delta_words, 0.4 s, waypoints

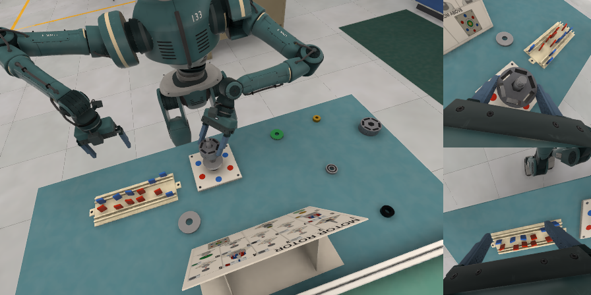R -453 609 495, 0 100 0, 96 0 28, 110. L -111 642 501, -42 75 -51, -77 0 64, 75. Base. Camera 1591, -9 79 61, 99 11 0

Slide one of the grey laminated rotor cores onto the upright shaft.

R right 0 L down 37 away 1 tipaway 0 close 10 B500500500
